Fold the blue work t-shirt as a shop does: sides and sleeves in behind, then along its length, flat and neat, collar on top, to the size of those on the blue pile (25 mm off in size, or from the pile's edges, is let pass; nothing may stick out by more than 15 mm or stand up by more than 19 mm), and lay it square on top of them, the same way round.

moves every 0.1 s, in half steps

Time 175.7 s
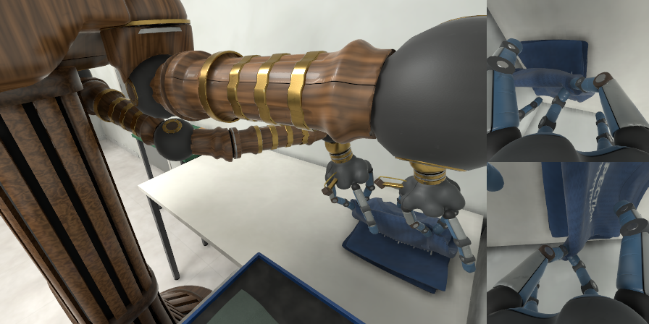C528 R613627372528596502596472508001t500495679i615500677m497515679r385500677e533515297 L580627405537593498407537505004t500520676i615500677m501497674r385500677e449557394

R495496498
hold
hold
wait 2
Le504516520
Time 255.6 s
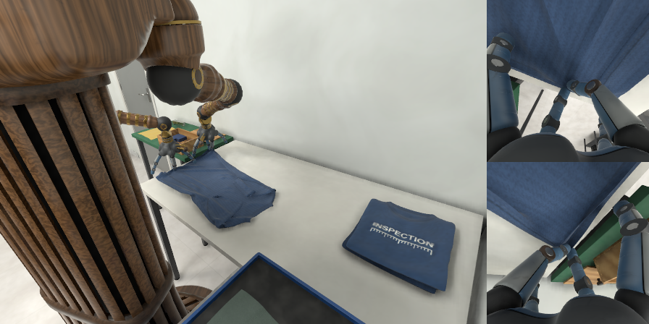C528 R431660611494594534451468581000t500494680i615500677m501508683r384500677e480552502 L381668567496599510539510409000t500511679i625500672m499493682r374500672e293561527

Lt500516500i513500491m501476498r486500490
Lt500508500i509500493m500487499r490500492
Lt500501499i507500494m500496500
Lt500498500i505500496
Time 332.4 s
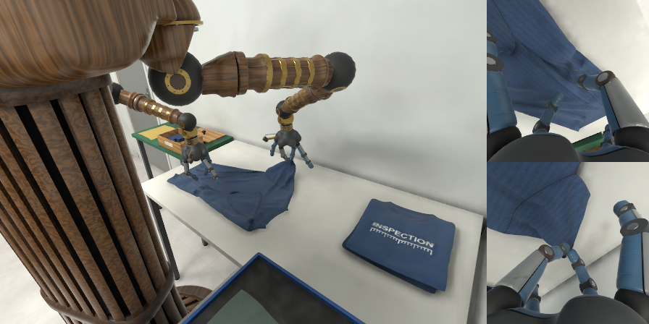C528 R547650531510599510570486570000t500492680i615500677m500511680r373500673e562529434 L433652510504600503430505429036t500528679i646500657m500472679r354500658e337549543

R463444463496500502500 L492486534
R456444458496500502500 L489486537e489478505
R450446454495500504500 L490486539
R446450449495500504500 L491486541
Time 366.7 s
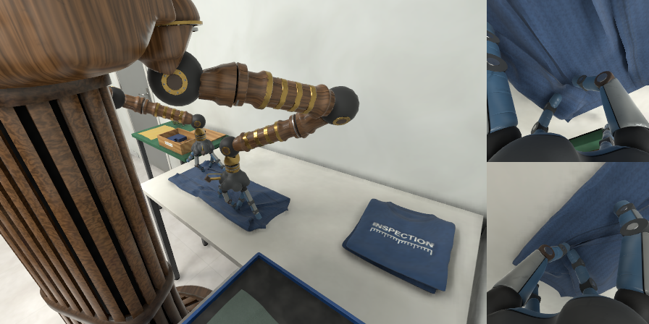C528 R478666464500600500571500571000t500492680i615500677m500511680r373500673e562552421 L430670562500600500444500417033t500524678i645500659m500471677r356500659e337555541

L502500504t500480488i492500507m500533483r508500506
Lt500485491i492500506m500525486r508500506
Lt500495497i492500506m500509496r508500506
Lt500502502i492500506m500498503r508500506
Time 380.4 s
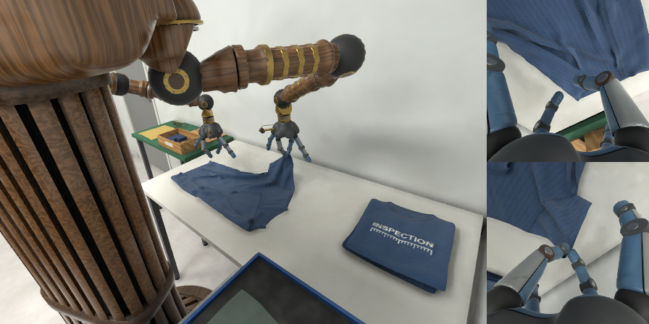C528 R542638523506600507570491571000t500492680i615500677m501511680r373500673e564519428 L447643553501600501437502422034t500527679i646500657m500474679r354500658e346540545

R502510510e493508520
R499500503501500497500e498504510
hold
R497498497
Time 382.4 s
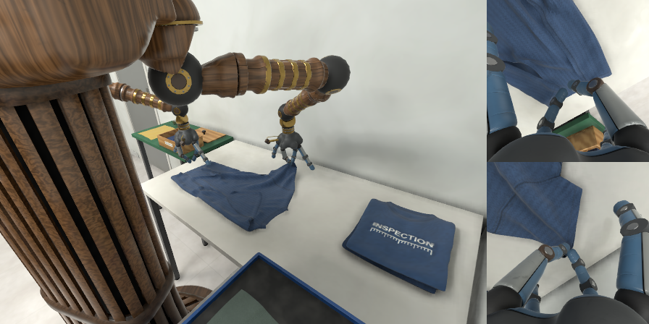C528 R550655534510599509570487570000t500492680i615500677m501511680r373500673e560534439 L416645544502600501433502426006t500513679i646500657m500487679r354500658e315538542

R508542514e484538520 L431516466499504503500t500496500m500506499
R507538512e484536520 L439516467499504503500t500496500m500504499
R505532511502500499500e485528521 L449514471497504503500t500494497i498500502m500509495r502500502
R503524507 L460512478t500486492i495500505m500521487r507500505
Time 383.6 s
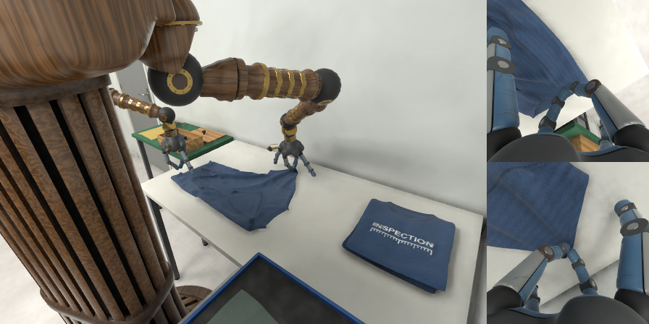C528 R553668539510599510570486570000t500492680i619500676m501511680r370500671e556542443 L400651536500600500432500427000t500510678i634500667m500492678r370500669e304539539

R503500503t500485501i522500487m499509499 L549510545496478502500t500511501m500487501r487500491
R501498502t500488500i518500487m499511500r492500494 L556514550496472502500i506500495r490500492e563524515
R501498502i513500490m500510502r490500492 L560518551498470501500i507500494e571526514
R501492502t500499499m500504501r492500493 L559522549498468501500i507500494r497500497e569530510
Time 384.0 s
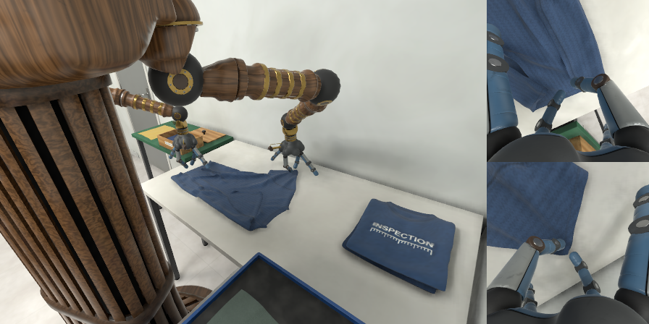C528 R554668540510599510570486570021t500479679i643500660m500519678r359500662e556542444 L412654547499600496448496415021t500521679i641500662m500480679r356500659e317544541

R500482500t500501500 L556528546498468501500
R500470500i501500499 L547530539498472501500t500499500i502500498
R498458501m500499500r497500497 L537526532499476503500m500501500
R497462499 L524518520501484502500
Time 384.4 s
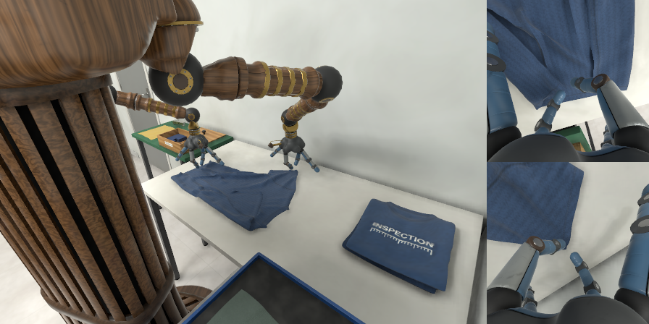C528 R554664540510599510570486570021t500480679i646500658m500520679r357500660e557539443 L423660555498600493466493406022t500520679i646500658m500479679r354500658e330551542

R499480498r496500496 L509508507502492499500
L500500500
hold
hold
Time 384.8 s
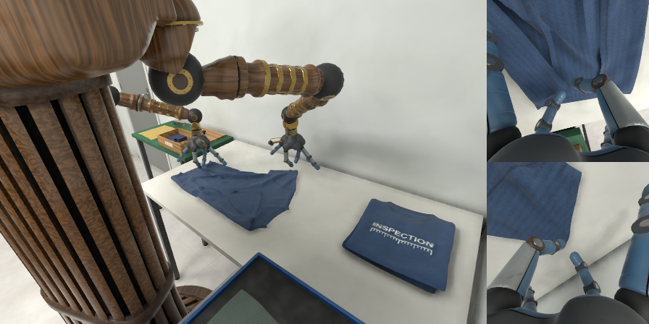C528 R554660540510599510570486570020t500480679i646500657m500520679r357500660e558538442 L425662557498600493471493404020t500520679i646500658m500480679r354500658e331552542

R486490488t500506500m500495500r497500497e500490504
R474482480
R468474474502498499500t500506500m500495500
R464474472502496499500t500506500m500495500r497500497
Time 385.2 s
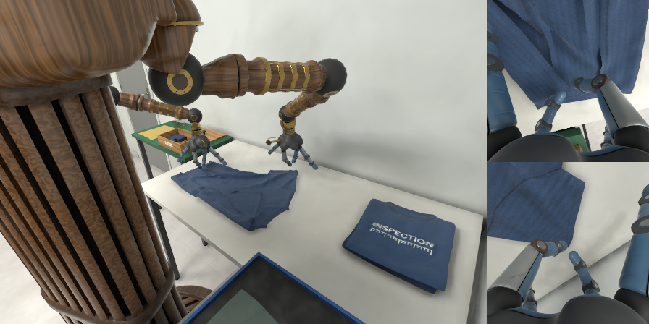C528 R550657537510599511569485571010t500485679i646500657m500516679r357500661e559534440 L425662557498600493471493404020t500520679i646500658m500480679r354500658e331552542

R461472469t500506500m500495500
R456472467500496500500t500506500m500495500
R449472465499496498500t500505499m500494499e506474489
R448472463501496497500m500494499e504476494
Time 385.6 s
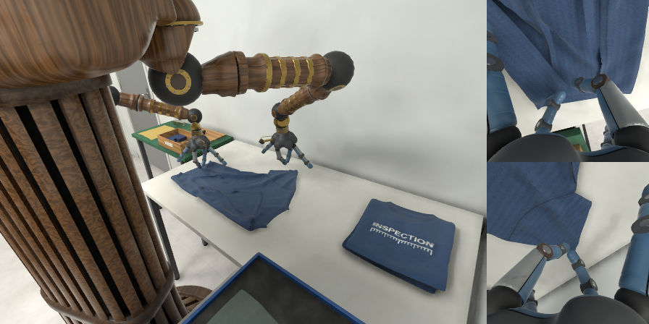C528 R542652531511599512567484572000t500492679i646500657m500511679r358500661e562529435 L425662557498600493471493404020t500520679i646500658m500480679r354500658e331552542

R443476461502496499500t500506496i498500501m500491495r497500497e504480494
R439482458502494499500t500509495i493500506m500489493r503500503
R435486458501494497500t500505498i492500506m500495497r506500504
R430490458501494497500i492500506r504500503
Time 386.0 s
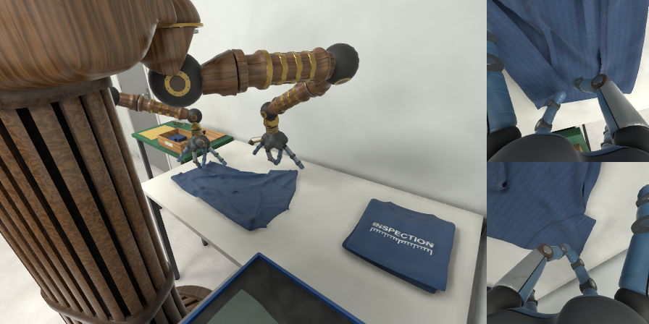C528 R528647522512598514564481575000t500494679i641500662m500509679r361500664e563525432 L425661557498600494471493404020t500520679i646500658m500480679r354500658e331553542

R424494454502494499500i492500506e499502503
R420494453504494498500t500503498i494500504m500495497r505500503e497504508
R416494455505494496500i495500504r504500503
R412494455505492496500m500495497
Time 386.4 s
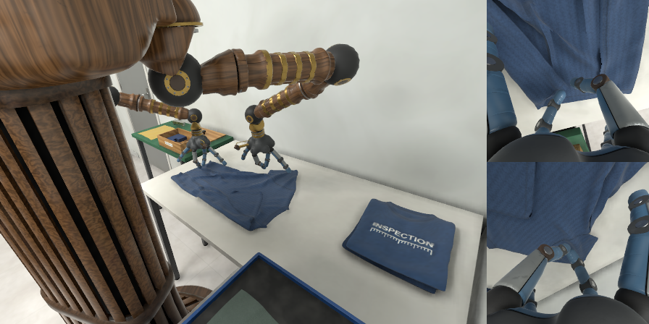C528 R511646512514597518560478577000t500494679i633500667m500509679r367500667e563526433 L425662557498600493471493404020t500520679i646500658m500480679r354500658e331553542

R409496453505492496500r502500501
R408496456505492496500t500503498e485528532
R408496461505492496500m500496497e477532544
R407498463505492496500e475534549
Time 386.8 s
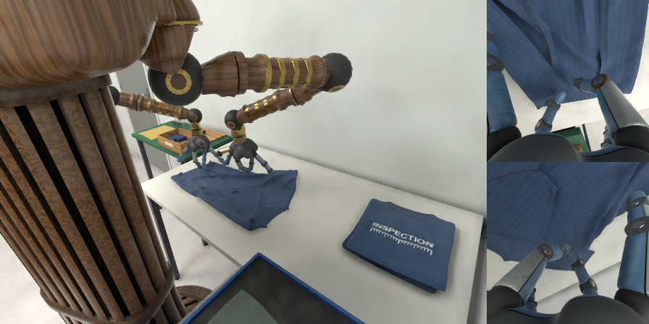C528 R491645503515596523554472579000t500493679i631500669m500509679r369500669e560532438 L425661557498600493471493404020t500520679i646500658m500480679r354500658e331552542

R408500467507492495500e470542554
R409498473507492495500t500502498m500496498e464546559
R409500479507490495500e457548563
R409506484508490494500e451550568
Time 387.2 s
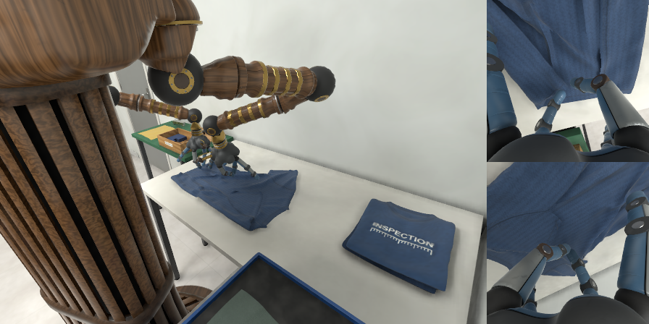C528 R471645498517594529548467581000t500493678i631500669m500510678r369500668e553542451 L425662557498600493471493404020t500520679i646500658m500480679r354500658e331552542

R407512489509490496500e439554571
R404516494509488496500e428558571
R405520501508488494500e423560569
R407524506509490496500e419554564
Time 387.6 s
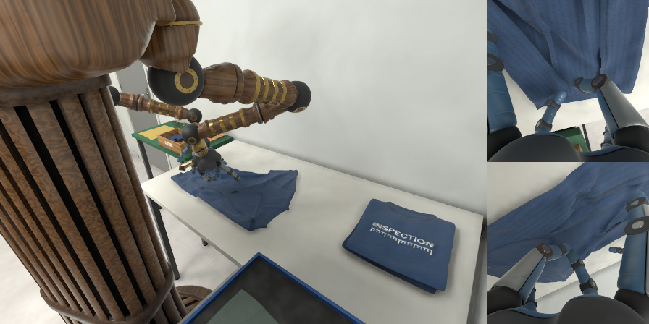C528 R451649497518591536540460583000t500493678i631500669m500509678r369500668e538555466 L425662557498600493471493404020t500520679i646500658m500480679r354500658e331552542

R413524510509490496500e422546557
R420526516509488496500m500497498e426542546
R429524523508490499500e434532539
R435524527506492500500e440524534
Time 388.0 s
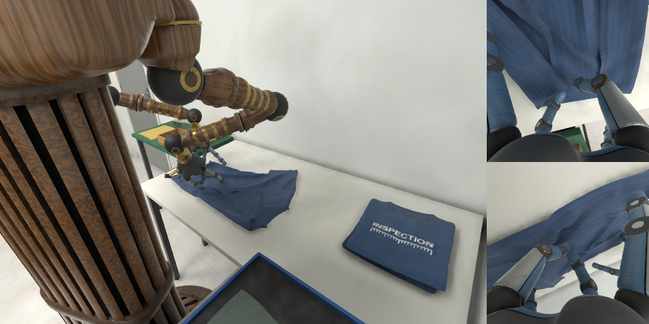C528 R433654502518589543532453582000t500493678i631500669m500509678r369500668e521564478 L425662557498600493471493404020t500520679i646500658m500480679r354500658e331552542

R438524533504492500500t500502499e444520528 L501504497
R441524535504490500500e447516524 L501510497
R447524535504492500500e453512522 L503516497
R456524529504494500500 L504520498
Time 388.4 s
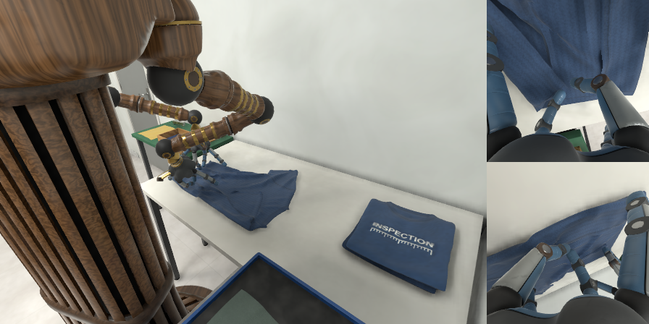C528 R420660510516587547527451583000t500493678i631500669m500509678r369500668e508569484 L425664557498600493471493404020t500520679i646500658m500480679r354500658e332554541

R468526522 L504520498
R480528515 L503520497
R488532507501498502500 L503518497e513508499
R494532502 L504514498
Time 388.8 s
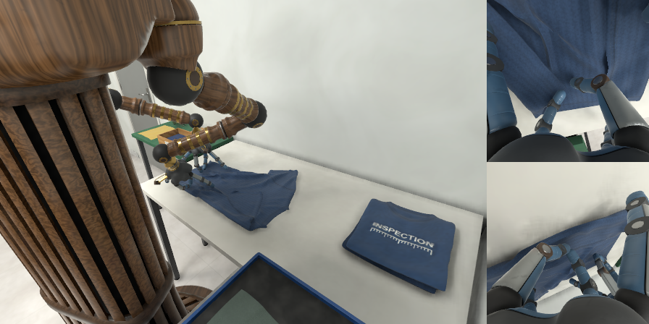C528 R415667514515587548526450583000t500493678i631500669m500509678r369500668e502573485 L426669557498600493471493404020t500520679i646500658m500480679r354500658e334556541

R500518500 L502506499
Rt500506497i501500499m500491495r499500499
Rt500514491i499500500m500479486r500500501 L500500496m500498501
Rt500522485i496500502m500468476r505500503
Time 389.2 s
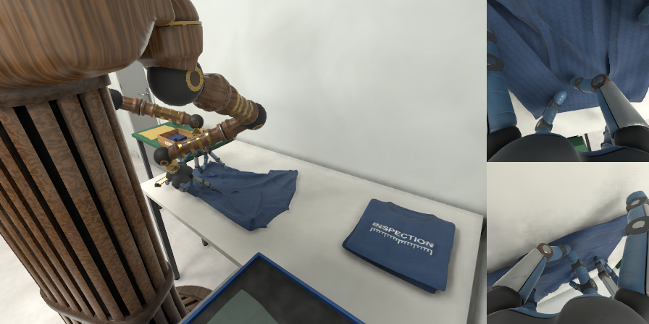C528 R415669514515587548526450583000t500494678i631500669m500509678r368500668e502574484 L426669557498600494471493404019t500520679i646500658m500482678r354500658e334556541

Rt500522485i492500505r508500505
Ri492500505m500469477r507500504 Lm501497502
R502500499t500521486i491500505r508500504
R504502498t500522486i493500504m500468477r507500504
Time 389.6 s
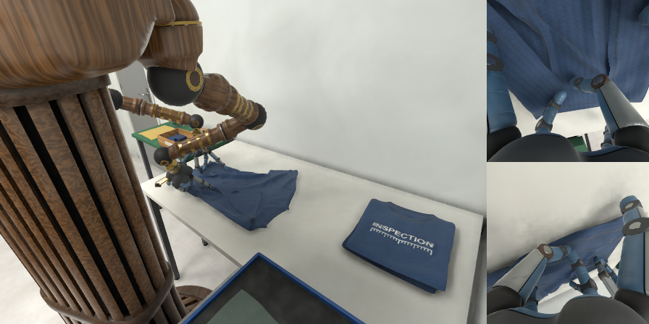C528 R415669514515587548526450583000t500496677i623500674m500508678r376500673e502574484 L426669557498600494471493404019t500520679i646500658m500481678r354500658e334556541

Ri494500503r507500503
Ri495500502r505500502 Lm501497502
Ri497500501
Rt500521485r502500501 Lm501496502
L501502502
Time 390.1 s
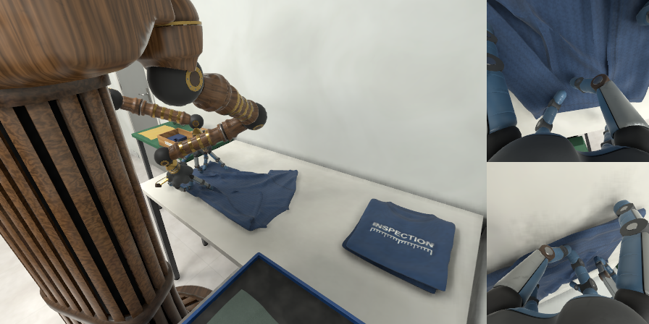C528 R415670514515587548526450583000t500496678i616500677m500509678r384500676e502574484 L426669557498600494471493404019t500520679i646500658m500481678r354500658e334556541

L503502507
L506500515
L508500520m501494503
L507500523m500494503
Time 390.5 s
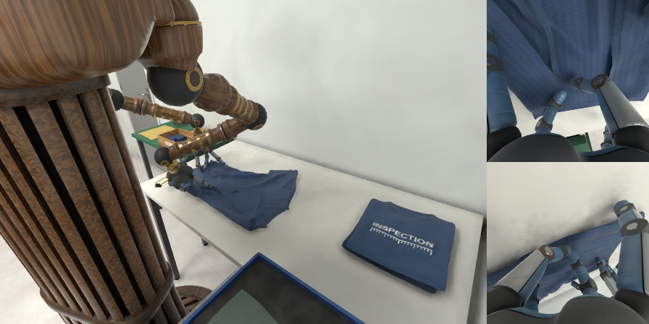C528 R415670514515587548526450583000t500496678i616500677m500509678r384500677e502574484 L427669560498600493471493404018t500520679i646500658m500482678r354500658e336557541

L507500523
L508500525m500493503
L506500526
L507500521e522500500
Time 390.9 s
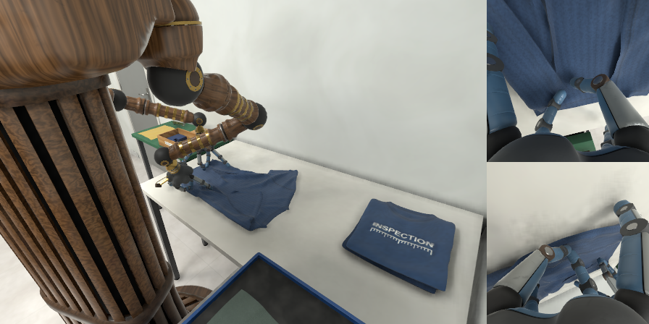C528 R415670514515587548526450583000t500496678i616500677m500509678r384500677e502574484 L429669566498600493471493404018t500520679i646500658m501482678r354500658e339557541

L505500517m500492504e520498500
L504500514
Lm499492504
hold
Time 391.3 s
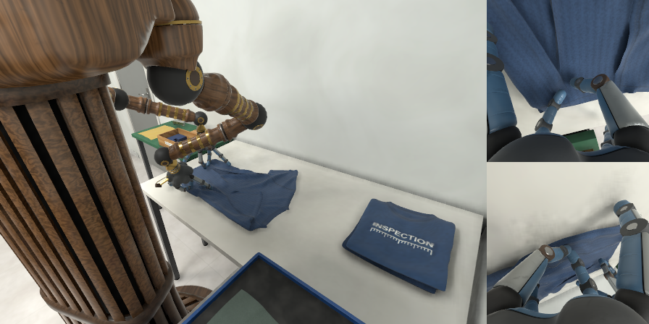C528 R415670514515587548526450583000t500496678i616500677m500509679r384500677e502574484 L430669569498600493471493404019t500520679i646500658m500481679r354500658e341557541

hold
L503500507m499492504
R499502498 L504500516m499491504
L507502521
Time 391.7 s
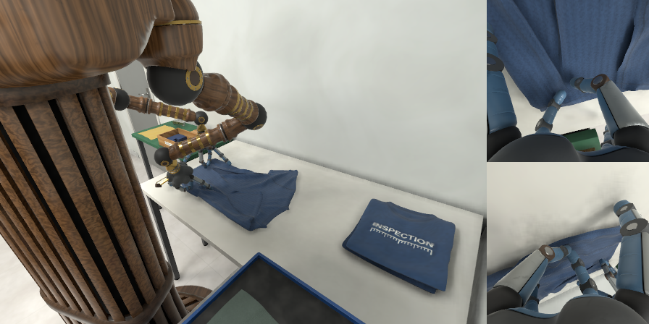C528 R415670514515587548526450583000t500497678i616500677m500509679r384500677e502574484 L430669571498600493471493404019t500520679i646500658m500481679r354500658e342557541

Rm500467475 L510502524
R501502497 L512500528
L510502530
L512502528
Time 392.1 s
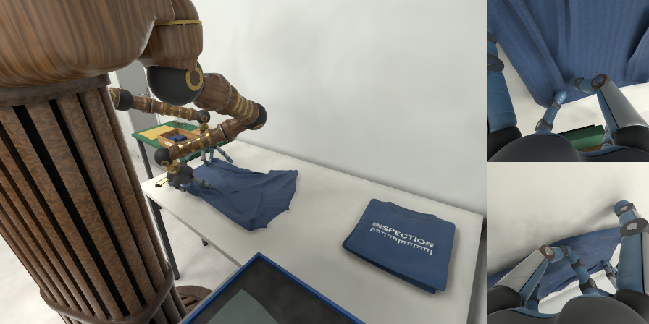C528 R415670514515586548526450583000t500497677i616500677m500509679r384500677e502574484 L433669577498600493471493405019t500520679i646500658m499481679r354500658e347558540

L512500528m501490504
L512500528e536500498
L511502526
L507502523
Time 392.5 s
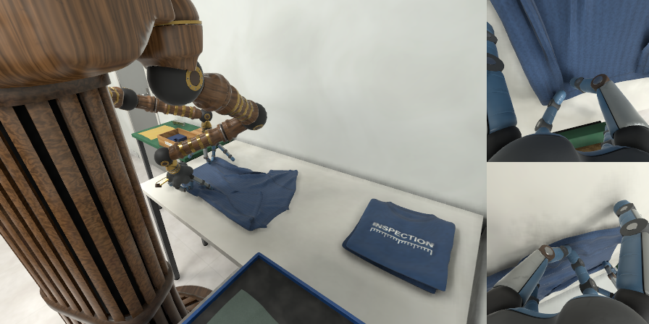C528 R415670514515586548526450583000t500497677i616500677m500509679r384500677e502574484 L435669583498600493471493404020t500520679i646500658m500481679r354500658e353557540

L507502517
L504500509m500490504
hold
hold
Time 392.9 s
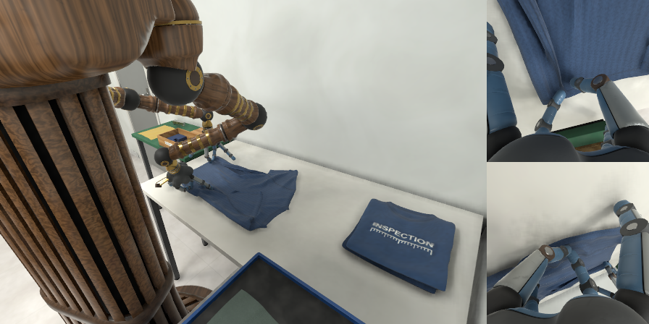C528 R415670514515586548526450583000t500497677i616500677m500509679r384500677e502574484 L436669585498600493471493404021t500520679i646500658m500480679r354500658e355558540

hold
hold
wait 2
L506502504500502500500m500492504
L511502511502504499500
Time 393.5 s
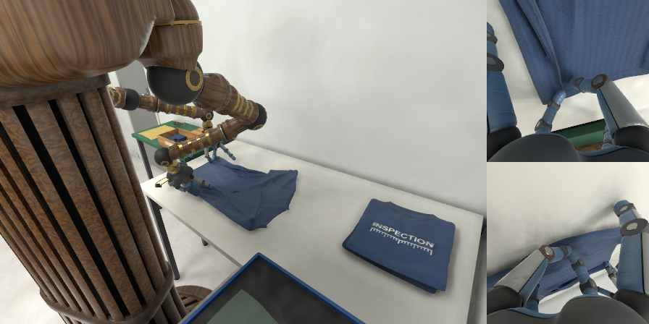C528 R415670514515586548526450583000t500497677i616500677m500509679r384500677e502574484 L437669586498600494470493405020t500520679i646500658m500480679r354500658e356558540

L518502516502506499500
L519502520502506499500
L522502521502508499500
L523502523504508498500m501491504
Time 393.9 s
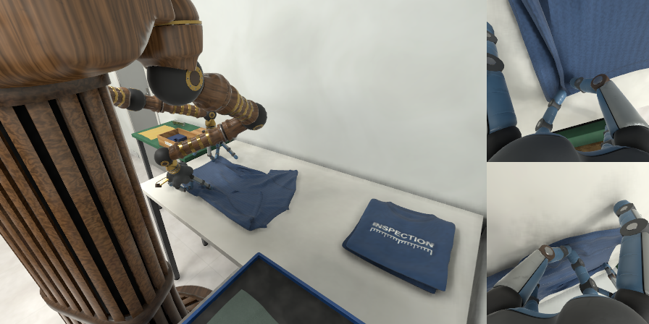C528 R415670514515586548526450583000t500497677i616500677m500509679r384500677e502574484 L441669591498600495465494406019t500520679i646500658m499481679r354500658e363558538

L523502523504508498500m501490504
L523502523504506498500
L522502521504506498500
L519502520504508498500
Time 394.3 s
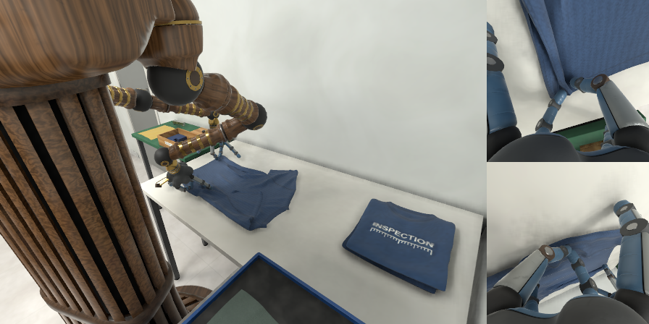C528 R415670514515586548526450583000t500497677i616500677m500509679r384500677e502574484 L445669596499600496461496408018t500520679i646500658m499482678r354500658e372559536

L517502519504506498500m501488505
L514502514504504498500m502488505
hold
L502502499
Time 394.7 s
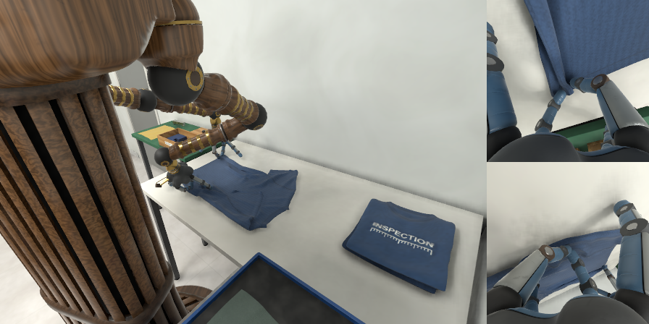C528 R415670514515586548526450583000t500497677i616500677m500509679r384500677e502574484 L448669599500600498458498409020t500520679i646500658m500480678r354500658e378560534

Lm502489505
hold
hold
hold
L500498494509502496500t500506500m501483504e475492513
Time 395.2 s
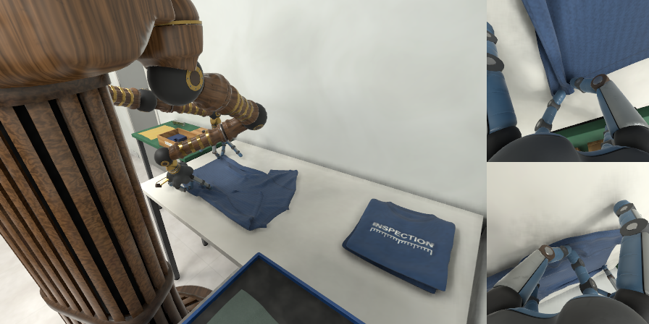C528 R415670514515586548526450583000t500497677i616500677m500509679r384500677e502574484 L448669599500600499458499409020t500520679i646500658m500480679r354500658e378560534

L499494492518502492500t500510500m501477503
L496492491522502491500m501478502
L501490491521504489500m500493499
L503490492521504487500m499507498
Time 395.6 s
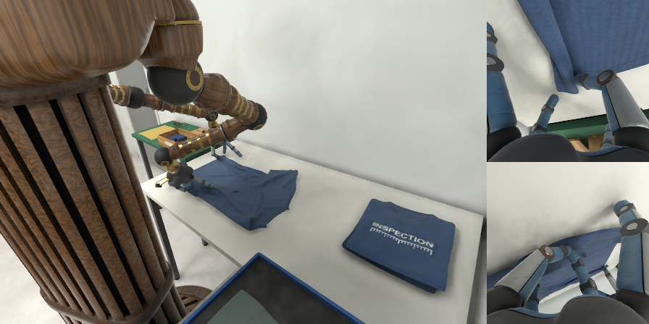C528 R415670514515587548526450583000t500497677i616500677m500509679r384500677e502574484 L449668599507598516457518412051t500530679i646500658m501459681r354500658e363556539

L505492496518504490500m499511497
L507494497512504493500m499509498
L514496503510506494500
L517498510508506494500
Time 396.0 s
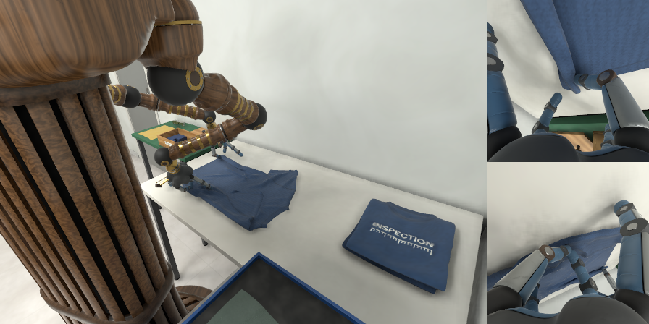C528 R415670514515587548526450583000t500497677i616500677m500509679r384500677e502574484 L451667600513596524455528415041t500530679i646500658m500469679r354500658e357555541

L521500513507506495500m500501500
L524498516507506497500
L526498515506506498500e532502493
L527496517505504496500
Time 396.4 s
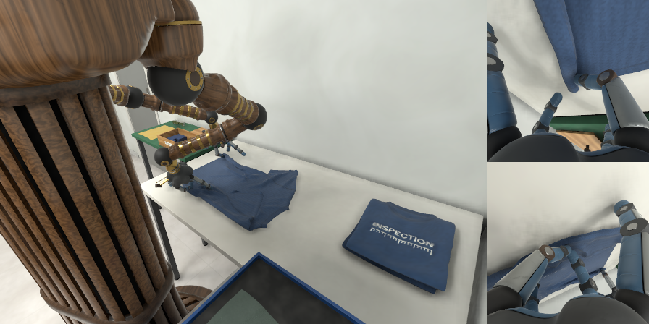C528 R415670514515587548526450583000t500497677i616500677m500509679r384500677e502574484 L456667603517595528452532419040t500530679i646500658m500470679r354500658e361556540

L523496519507502497500
L524498516507504497500
L524496516505504496500
L523496519505502496500
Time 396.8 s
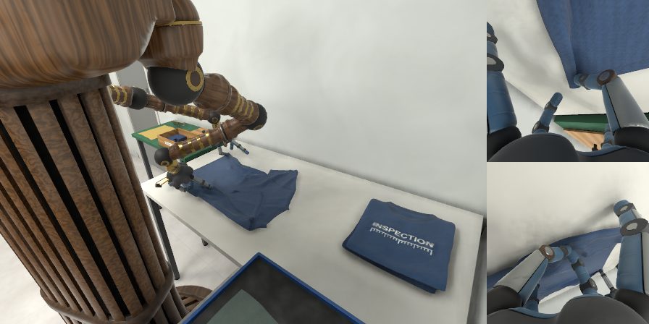C528 R415670514515586548526450583000t500497677i616500677m500509679r384500677e502574484 L463667608520593531451537421041t500530679i646500658m500470679r354500658e366557538

L525496518506502498500
L525498518506502498500
L526498520
L521498519504500498500
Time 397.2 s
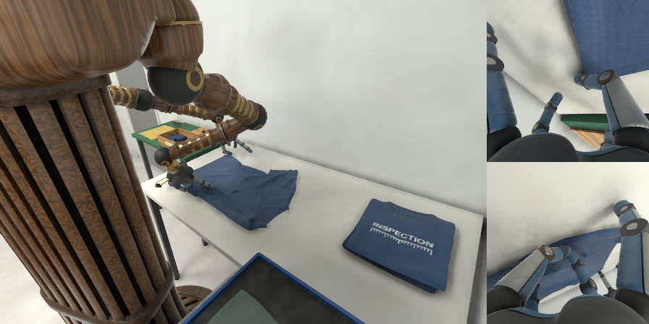C528 R415670514515587548526450583000t500497677i616500677m500509679r384500677e502574484 L468667613521592533450539423041t500530679i646500658m500470679r354500658e373559536

L513496510
hold
hold
hold
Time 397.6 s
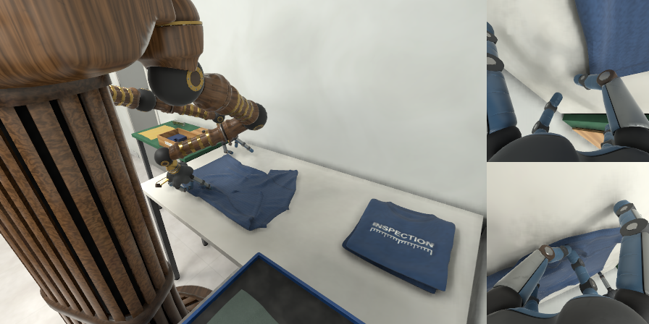C528 R415670514515587548526450583000t500497677i616500677m500509679r384500677e502574484 L469667614522591534450540423041t500530679i646500658m500470679r354500658e376559535

hold
hold
L500496496
L502496495
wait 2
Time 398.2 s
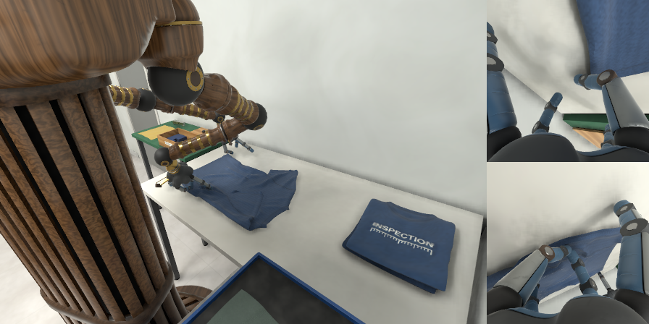C528 R415670514515587548526450583000t500497677i616500677m500509679r384500677e502574484 L470666614522591534450541423041t500530679i646500658m500470679r354500658e376559535

R499498498 Lm500501500
R500484494t500516488i503500498m500472479r496500498e500488506 L498490496t500494500m500505500
R500468489t500500496i515500492m500490491r485500492e506480508 L498480494498502501500t500490500
R501456487497502499500t500484501i523500487m500510499r478500487 L497472493t500495500m500506500
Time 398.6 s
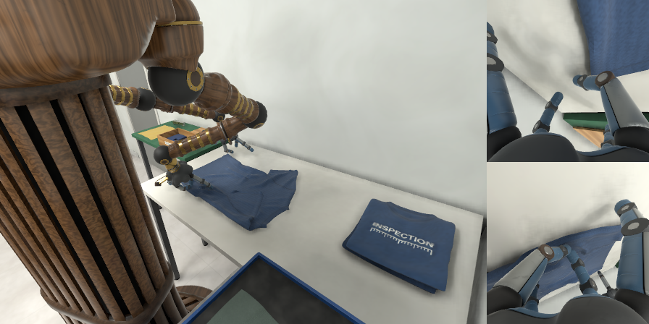C528 R415667513514587548526450583000t500495677i619500675m500508678r380500675e503572485 L470665614522592534450540423033t500525679i646500658m500473679r354500658e375558535

R506454484496504500500t500481501i523500486m500516501 L495472489498500501500t500495500m500506500
R514458481496504502500t500485502i517500488r484500489 L493472488496500502500m500506500e499482507
R524462479496506502500t500491501r489500491 L491472489496502502500t500494498i499500501m500507497r501500501
R537462474494508502500i505500495r492500493e540478487 L489472485496502502500t500499500i501500500m500503500r499500500
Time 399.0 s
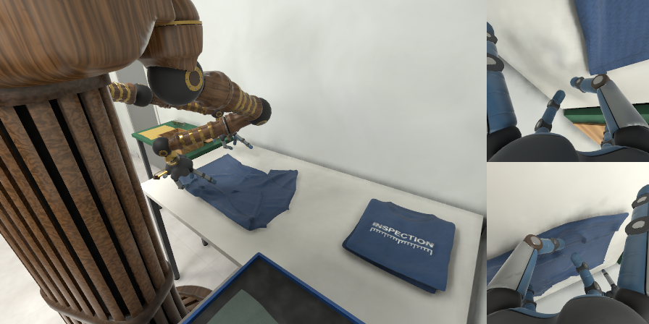C528 R418657509515588545529453583026t500477678i643500661m500523678r358500661e508569484 L468659612521592532449538423021t500520679i646500658m500480679r354500658e372553538

R550460468492510501500e551474483 L487478479495502504500m500501500
R563462465492512501500i504500496r498500498e566476470 L480478478495502504500m500499501
R573464461491512504500i503500497e575474458 L476482473494504502500
R581468460491514504500i503500497e582470448 L465482467493504503500
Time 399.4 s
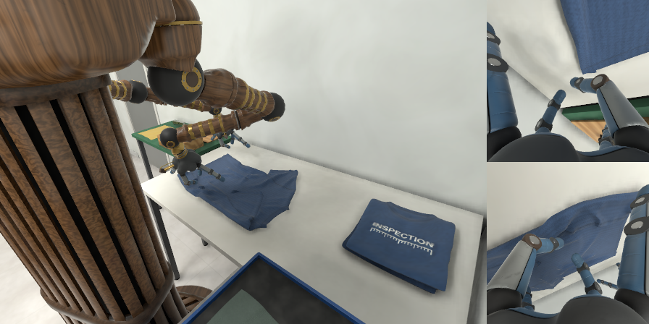C528 R432649502516591538537459583030t500475679i642500661m500524679r354500657e522563477 L464655608520594529447535423020t500520679i645500658m500481679r355500659e365549541

R585476460490514502500e584470441 L456482458493504505500
R584484467490514502500i503500497e580468438 L449484450493504505500
R582492474489512505500i503500497e575466432 L442486444492504506500
R585496486491512504500i503500497e575460430 L436488440492504506500
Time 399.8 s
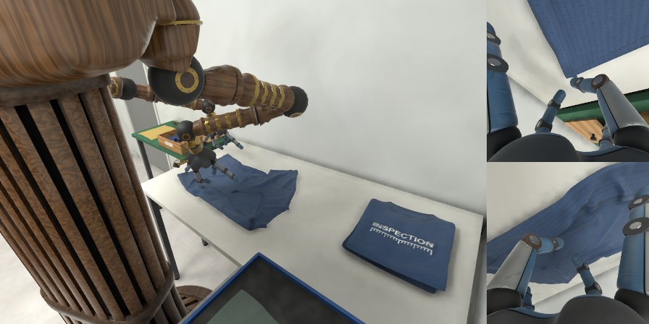C528 R448645495516594531545465582030t500475679i640500663m500524679r354500657e540557463 L455652599518595525444530423020t500520679i645500658m500480679r356500659e351545544

R588498493491512504500i506500495e568458428 L433490437492506506500
R594498502493510503500e566450425 L432494435490506506500
R599498509493510503500e561448423 L432494435490504506500
R604498515493510503500e555446423 L432498435492506506500
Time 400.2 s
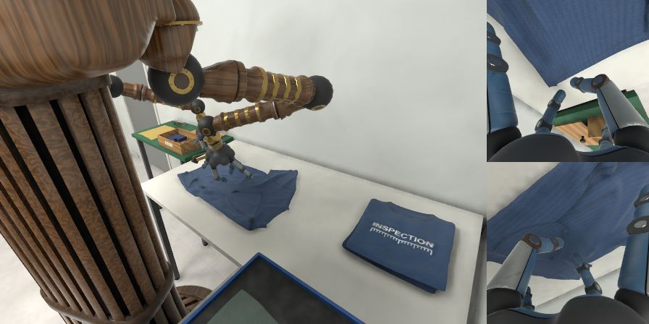C528 R471645494515596523553472580030t500475679i645500659m500524679r354500657e554546446 L439650583514597518440523424020t500520679i645500658m500480679r356500659e336541545

R606498521493508503500e546444429 L433502437492506506500
R605498528493508505500e535448438 L430506436492506506500
R602498531493510505500e528454447 L427508435490506506500
R597498535495508504500 L427512435490506508500
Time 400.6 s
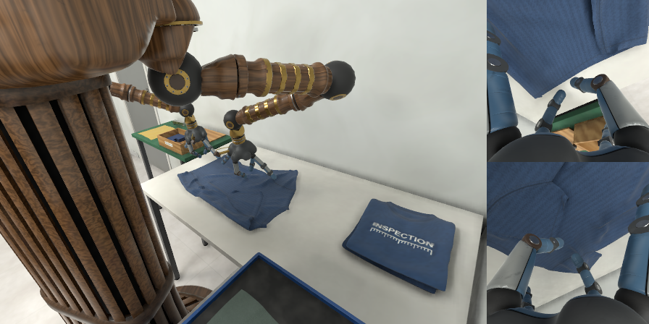C528 R492645499513597518559478578030t500475679i646500658m500524679r354500657e562535431 L426651571512598513436518425020t500520679i645500658m500480679r356500659e322539543

R592498539494506502500 L430516436492506508500
R585498543494506502500 L436518440493506505500e459500489
R577498544495506504500 L442520449493504505500e466498491
R573502545497506503500 L449520456495504504500
